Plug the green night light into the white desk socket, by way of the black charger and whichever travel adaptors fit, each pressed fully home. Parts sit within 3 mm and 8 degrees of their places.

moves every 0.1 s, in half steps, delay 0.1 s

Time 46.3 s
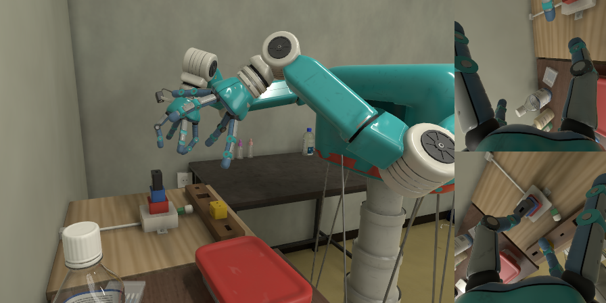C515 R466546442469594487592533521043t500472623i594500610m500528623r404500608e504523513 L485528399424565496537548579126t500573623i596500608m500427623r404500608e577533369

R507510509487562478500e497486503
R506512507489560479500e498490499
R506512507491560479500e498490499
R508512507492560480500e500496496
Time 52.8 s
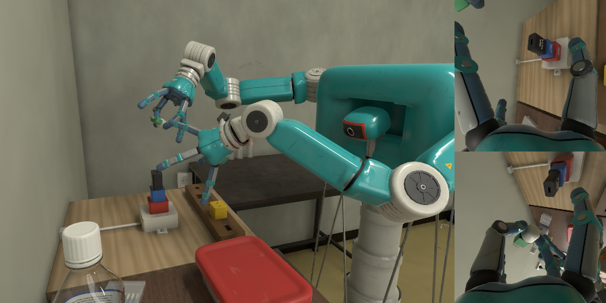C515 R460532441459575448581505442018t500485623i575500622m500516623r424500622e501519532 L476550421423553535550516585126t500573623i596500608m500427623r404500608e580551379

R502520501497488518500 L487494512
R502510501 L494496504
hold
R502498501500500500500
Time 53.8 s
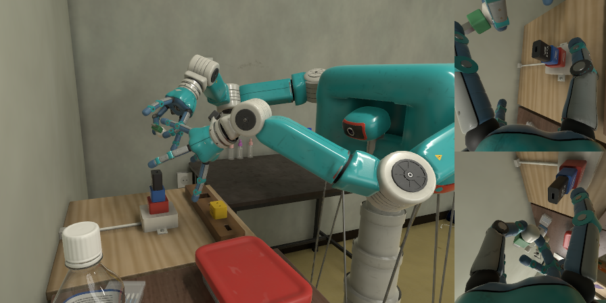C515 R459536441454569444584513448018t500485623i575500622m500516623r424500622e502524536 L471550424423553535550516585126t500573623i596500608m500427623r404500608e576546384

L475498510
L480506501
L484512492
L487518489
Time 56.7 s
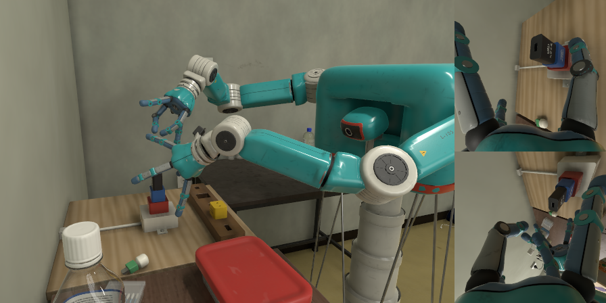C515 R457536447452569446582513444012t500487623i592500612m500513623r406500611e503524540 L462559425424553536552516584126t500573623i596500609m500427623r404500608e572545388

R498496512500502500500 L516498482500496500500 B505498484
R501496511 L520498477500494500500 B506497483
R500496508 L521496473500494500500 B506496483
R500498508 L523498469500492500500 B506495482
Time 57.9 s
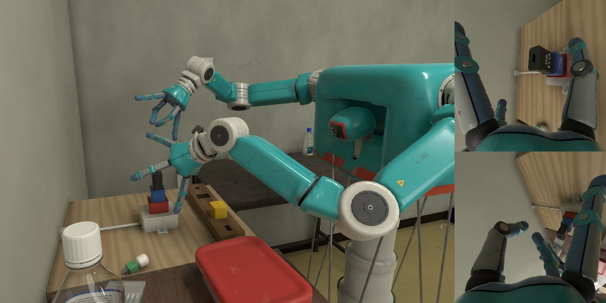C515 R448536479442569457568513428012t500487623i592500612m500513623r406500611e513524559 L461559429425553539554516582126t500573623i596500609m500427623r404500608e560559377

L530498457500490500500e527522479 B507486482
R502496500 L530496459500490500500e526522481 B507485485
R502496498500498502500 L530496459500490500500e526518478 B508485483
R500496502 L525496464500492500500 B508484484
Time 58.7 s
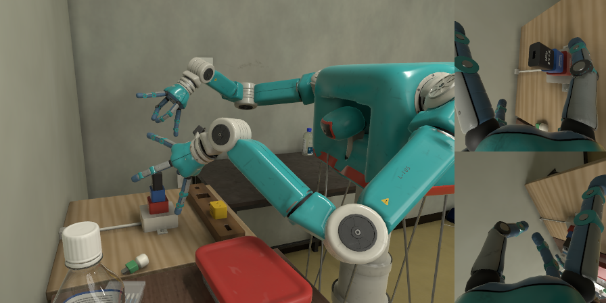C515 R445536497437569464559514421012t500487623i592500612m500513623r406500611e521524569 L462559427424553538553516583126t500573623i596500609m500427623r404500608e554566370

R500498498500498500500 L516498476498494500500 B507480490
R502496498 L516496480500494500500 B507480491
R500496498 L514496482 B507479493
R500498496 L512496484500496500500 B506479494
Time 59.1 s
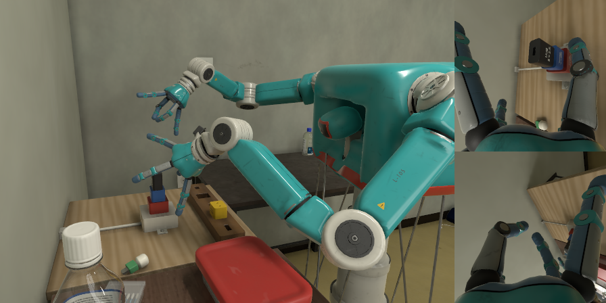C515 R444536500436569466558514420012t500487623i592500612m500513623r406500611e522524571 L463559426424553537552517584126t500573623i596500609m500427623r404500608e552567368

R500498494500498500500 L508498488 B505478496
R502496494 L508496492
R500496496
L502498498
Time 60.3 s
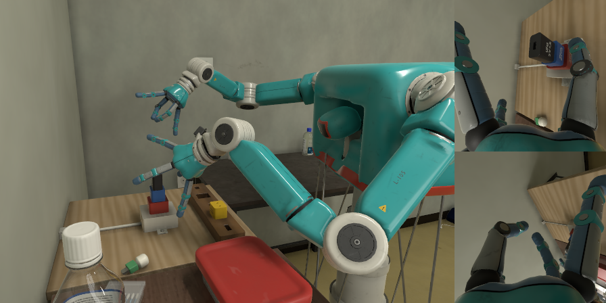C515 R444536500436569465558513420012t500487623i592500612m500513623r406500611e522524570 L463559424423553536551517585126t500573623i596500609m500427623r404500608e553568366

L504496496502498496500t500490500m500510500
L510490494504494492500t500488500m500512500
R498498492500498500500 L503492474505486482500t500489500m500511500
R494502490 L503496462509478472500t500492500m500511500
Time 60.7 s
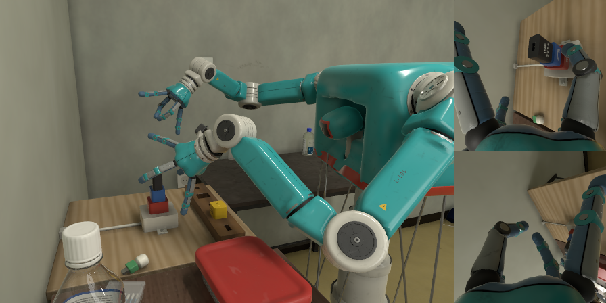C515 R444536500436569466558513419012t500487623i592500612m500513623r406500611e523524570 L464559422426558534548511587108t500561623i596500609m500439623r404500608e551567367

L506496458511474470500t500494500m500511500
R508494504 L505500464511476472500t500495500m500511500
R504496506 L497508466509476472500t500495500m500511500
R500498504500502500500 L491514468507476472500t500494500m500511500
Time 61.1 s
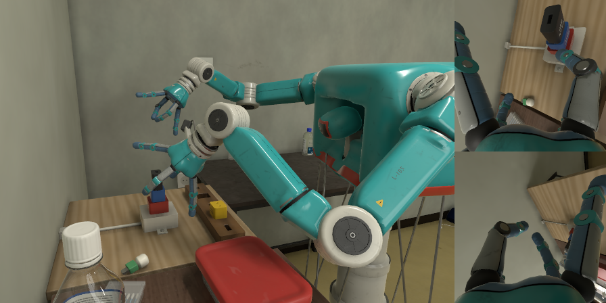C515 R444536499436569465558514420012t500487623i592500612m500513623r406500611e522524570 L465560414433570526533496594090t500554624i596500609m500450623r404500608e549565367

R502498504 L491516468507476474500t500492500m500512500e482478493
L493514468505476476500t500492500m500512500e483472482
L493516466503474476500t500492500m500512500e483470480
L491520466503474478500t500492500m500513500e485470482
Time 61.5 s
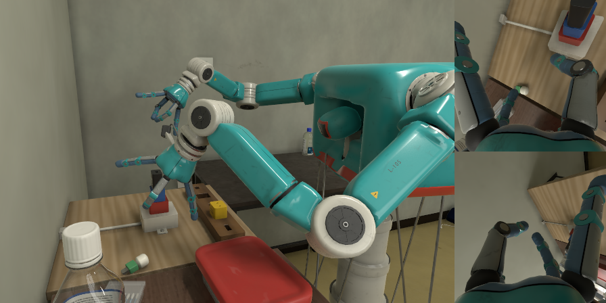C515 R444536500436569466558514420012t500487623i592500612m500513623r406500611e522524570 L462565405445582517511487599065t500544624i596500609m500466624r404500608e544558364

L489524466503472478500t500488500m500506500e485470482
L489524466503470478500t500488500m500506500e486470486
L491524468503470478500t500487499m500504499e484470490
L491526470501472480500t500497499m500507498e484476500
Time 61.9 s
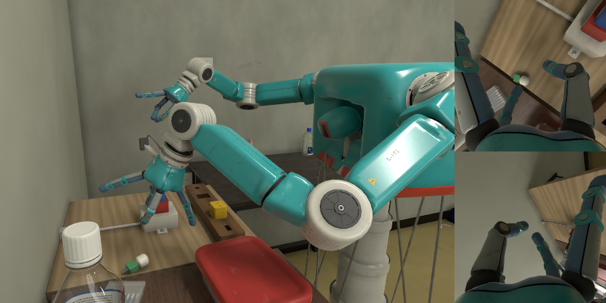C515 R444536500436569466558513419012t500487623i592500612m500513623r406500611e522524570 L460570399456589510490484598045t500531624i596500609m500473624r404500608e542553362

L489526472499472480500t500499500m500502500e484478506
L489528476499470480500t500498500m500502500e480474507
L491528476499470482500t500493498i498500502m500506498r502500502e480476511
L491528478497470482500t500496500i501500500m500499500r499500500
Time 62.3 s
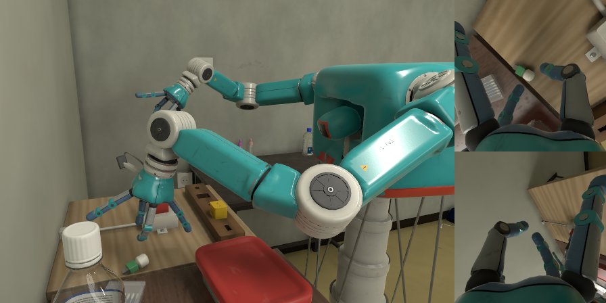C515 R444536500436569466558513419012t500487623i592500612m500513623r406500611e522524570 L458577392469595501466488593037t500527623i596500609m500477623r404500608e538548362

L492526484496472484500t500498499i499500500m500503499r500500501
L494526486496474486500t500501501i500500499m500497501r500500499e481478519
L496520490496478488500t500500501i502500498e484478512
L498514492498482490500i502500498m500497501r499500499
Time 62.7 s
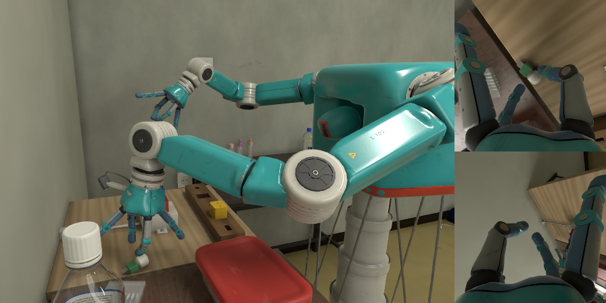C515 R444536500436569466558513419012t500487623i592500612m500513623r406500611e522524570 L456584388481598493447495584032t500524623i593500611m500479622r405500609e534543367

L500512498498486494500i502500498r499500500
L500508498498490496500i502500498r500500501
L502504498498494496500i502500498r500500501
L500500500498496498500i502500498
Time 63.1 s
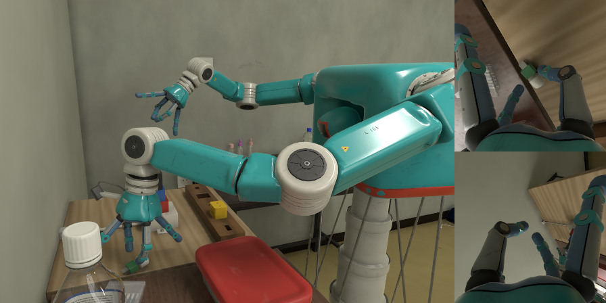C515 R444536500436569466558513420012t500487623i592500612m500513623r406500611e522524570 L456587387486599490439499579034t500524623i593500612m500477623r403500608e532541370

hold
L502498500i502500498r499500499
Li502500498
Li502500498
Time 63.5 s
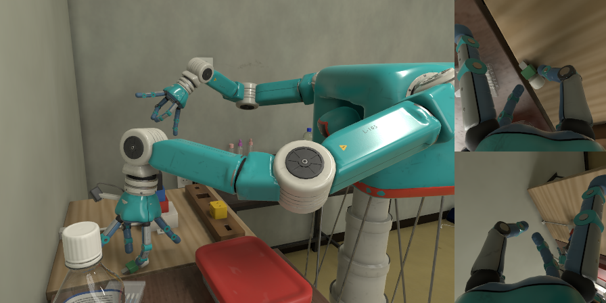C515 R444536500436569466558514420012t500487623i592500612m500513623r406500611e522524570 L456587387487599489438500578034t500524623i591500613m500477623r405500610e531541371

hold
hold
Li504500497
L500496502
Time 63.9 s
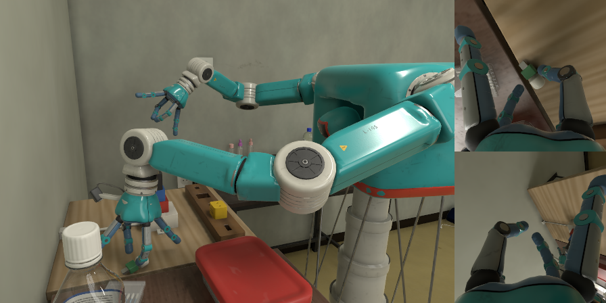C515 R444536500436569466558513419012t500487623i592500612m500513623r406500611e522524570 L456587388487599489438500578034t500524623i590500614m500477623r405500610e531541371

hold
Li503500497
Li503500497
Li503500497
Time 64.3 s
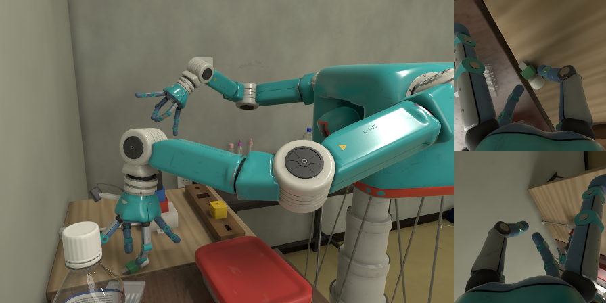C515 R444536500436569466558513419012t500487623i592500612m500513623r406500611e522524570 L455587388487599489438500578034t500524623i593500611m500477623r405500610e531541371

L502498500
L504504500
L504510498
L504514496502498500500
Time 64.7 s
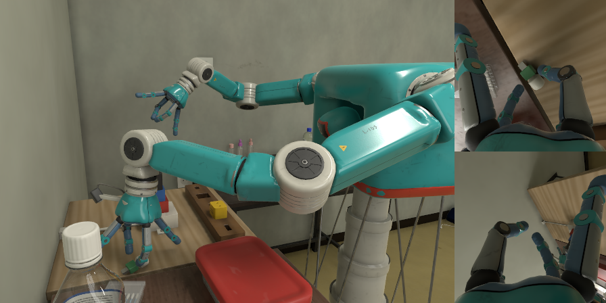C515 R444536500436569466558513419012t500487623i592500612m500513623r406500611e522524570 L456588388487599489438500578034t500524623i593500611m500477623r405500610e531541371

L502518498
L502516498
L502510498
hold
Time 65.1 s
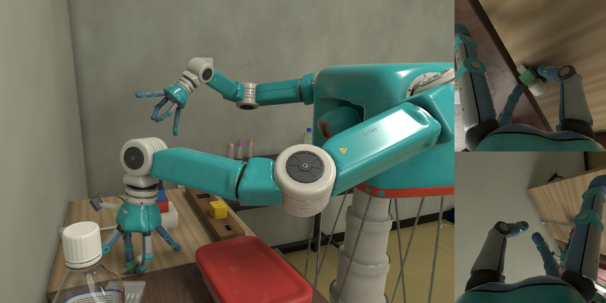C515 R444536500436569466558513419012t500487623i592500612m500513623r406500611e522524570 L456592387487599490437500578034t500524623i593500611m500477623r405500610e532542371

hold
hold
Lt500493500m500506500r499500499
hold
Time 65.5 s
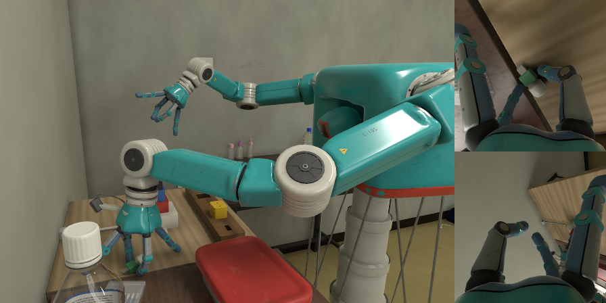C515 R444536500436569466558513419012t500487623i592500612m500513623r406500611e522524570 L456592387487599490437500578034t500524623i593500611m500477623r405500610e532543371

Lt500491496i502500498m500513495r500500499
Lt500496500i503500497m500504500r498500498
Lr498500498
Lt500492496i503500498m500511495r498500498
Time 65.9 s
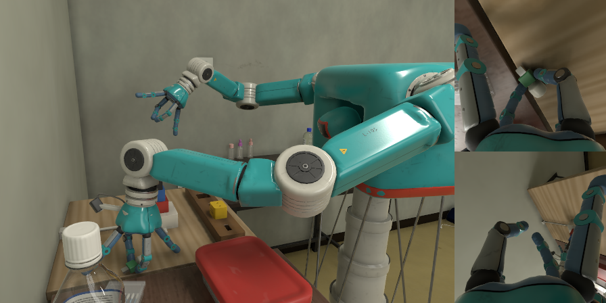C515 R444536500436569466558513419012t500487623i592500612m500513623r406500611e522524570 L456592387487599490437500578020t500516623i592500612m500483623r406500611e532543371

Lt500483489i501500500m500525484r501500501
Lt500479485i497500502m500531477r504500503
L502494500500502500500t500479486i494500505r505500504
L502488502498504500500t500479486i494500504m500531477r506500504
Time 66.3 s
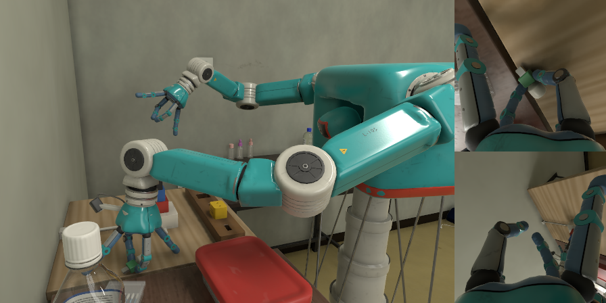C515 R444536500436569466558513419012t500487623i592500612m500513623r406500611e522524570 L456592387487599490437500578016t500514621i590500614m500485622r409500613e532543371

L502480502496512502500i497500502r505500504
L502468504494526506500i498500501r505500503
L504458506490540508500i496500503r505500503
L504454510486550508500
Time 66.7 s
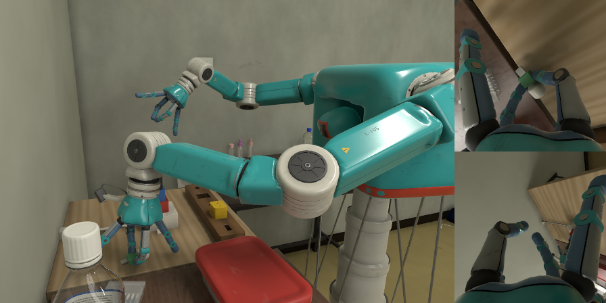C515 R444536500436569466558513419012t500487623i592500612m500513623r406500611e522524570 L456586388482598488453502588016t500514621i585500617m500485622r416500618e533542368

L504454514484554508500r504500502e505494480
L505454518482554509500i501500499r504500502e505494482
L507456520480554509500e503490482
L507454522478556509500r504500502
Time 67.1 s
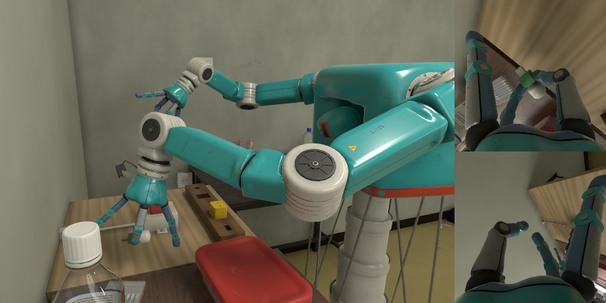C515 R444536500436569466558513419012t500487623i592500612m500513623r406500611e522524570 L456578391472595486486511598016t500514621i582500619m500485622r420500620e534541364

L507454528476556507500
L507456530474554507500
L509458532472554507500
L509460534472552507500
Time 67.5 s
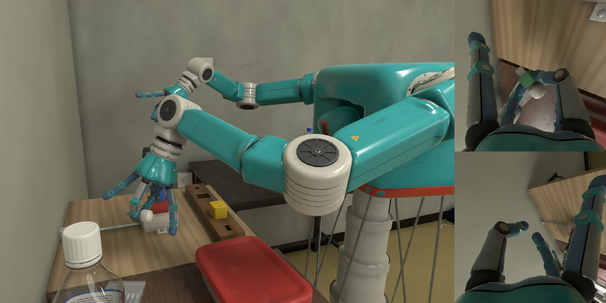C515 R444536500436569466558513419012t500487623i592500612m500513623r406500611e522524570 L458568398459589482530532590016t500514621i581500620m500485622r423500621e533535360

L509458536470552507500
L509460536466552505500e492478504
L509460538464552505500
L509464542464550505500
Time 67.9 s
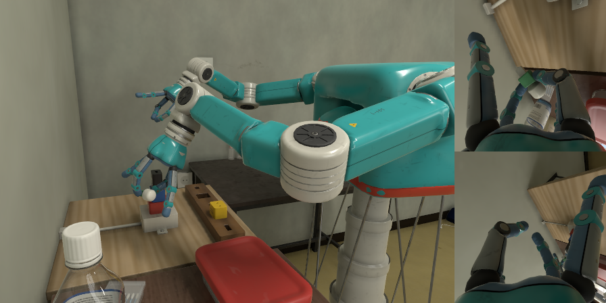C515 R444536500436569466558513419012t500487623i592500612m500513623r406500611e522524570 L459561404449583480556550566016t500514621i581500620m500485622r423500621e532531360

L507464540462548505500
L507466542462546503500
L507468542460546503500
L509470542460544503500
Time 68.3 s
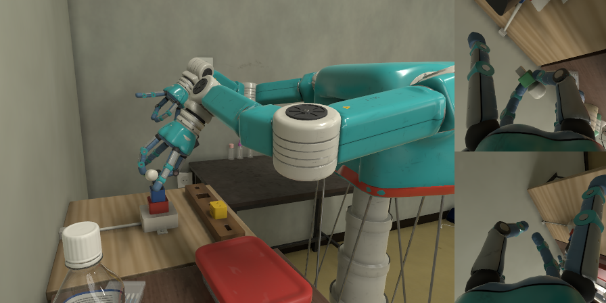C515 R444536500436569466558513419012t500487623i592500612m500513623r406500611e522524570 L460554413438575478571566525016t500514621i581500620m500485622r423500621e529524362

L509472542458542503500
L507474542456540503500e487476528
L507476542454540503500e487472530
L507480542454538503500e489468528
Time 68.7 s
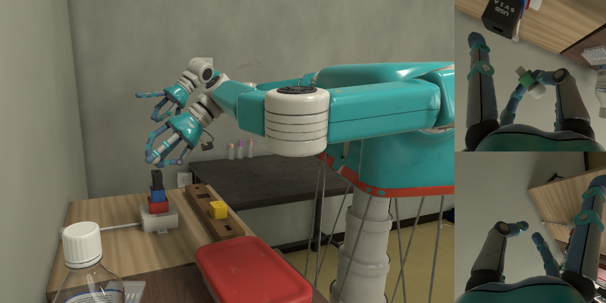C515 R444536500436569466558513419012t500487623i592500612m500513623r406500611e522524570 L461549422429566476570568480016t500514621i581500620m500485622r423500621e526517367

L505482542452538503500e489472534
L505490540452536501500t500480487m500532476r501500500e491474532
L503494538452532501500e491454538
L501500534450530501500e493450540
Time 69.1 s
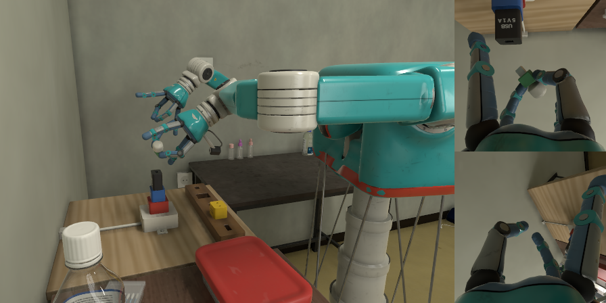C515 R444536500436569466558514419012t500487623i592500612m500513623r406500611e522524570 L461546432420554474556551435016t500514621i581500620m500485622r424500622e523507376

L501504532448530502500e493462542
L501514526448530502500e497460544
L499522518450526501500e499458548
L494520512454522501500e502456554
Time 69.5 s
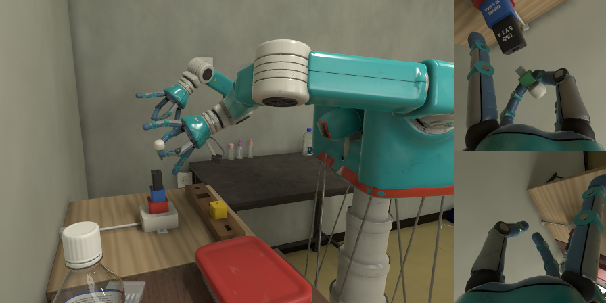C515 R444536500436569466558513419012t500487623i592500612m500513623r406500611e522524570 L461549437414544474540525412016t500514621i581500620m500485622r424500622e523501383

L496520508462518501500e503464548
L498514502474512501500e503478534
L500508500484506500500e503488522
hold
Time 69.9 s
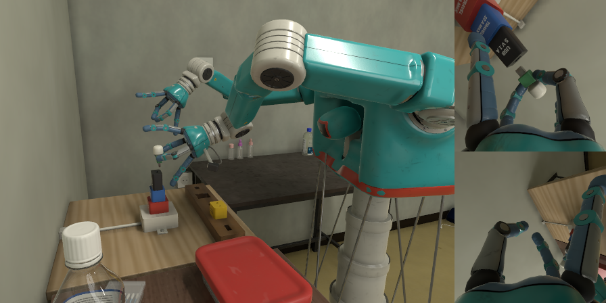C515 R444536500436569466558513419012t500487623i592500612m500513623r406500611e522524570 L460553438411536473529501404016t500514621i581500620m500485622r424500621e523493394

hold
hold
hold
hold
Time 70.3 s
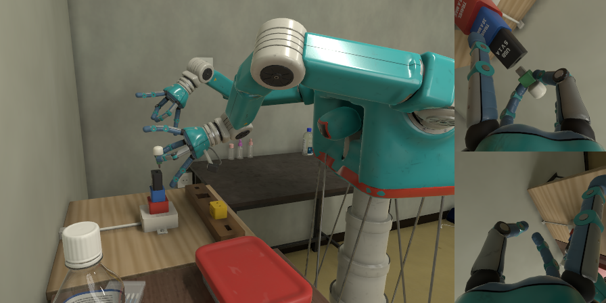C515 R444536500436569466558513419012t500487623i592500612m500513623r406500611e522524570 L460553438411536473529500404016t500514621i581500620m500485622r424500621e523492394

L498498498498496500500
L496500494498494498500
L496500494498492498500
L496500496496492500500
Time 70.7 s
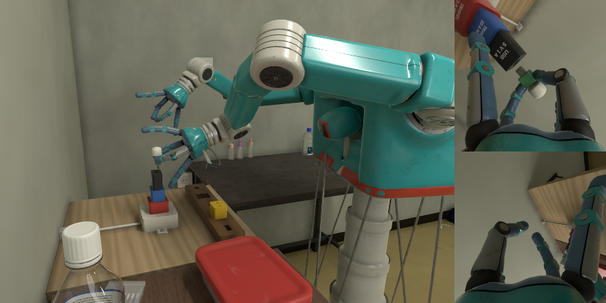C515 R444536500436569466558513419012t500487623i592500612m500513623r406500611e522524570 L459553437412537469533499406016t500514621i581500620m500485622r424500621e523493395

L498504498
L500508498
L502508498
L502508500
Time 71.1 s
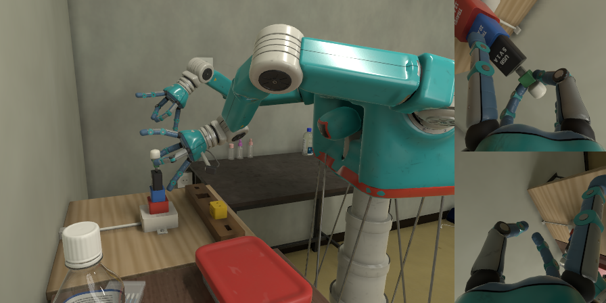C515 R444536500436569466558513419012t500487623i592500612m500513623r406500611e522524570 L458555436413536467535498406016t500514621i581500620m500485622r424500621e523494397

L502504502
hold
L502500500
hold
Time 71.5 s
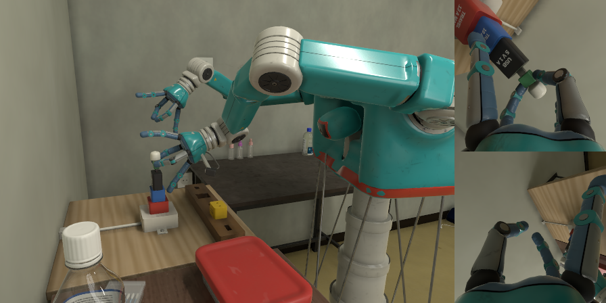C515 R444536500436569466558513419012t500487623i592500612m500513623r406500611e522524570 L458556437413536467534498406016t500514621i581500620m500485622r424500621e523495397

hold
L502500500502498498500
L502504500502496498500
L502506500
L504508500500498502500
